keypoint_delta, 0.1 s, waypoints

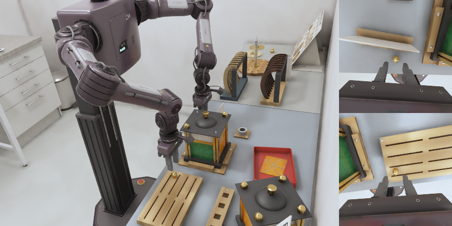R -73 791 904, 0 100 1, -48 0 -88, 36. L 76 814 1255, -1 100 0, -47 0 -88, 36. Base. Camera 882, -6 53 85, 99 11 0

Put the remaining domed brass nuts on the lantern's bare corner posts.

R499508502498499499504499496 L498508500505500498500500501 B500500500
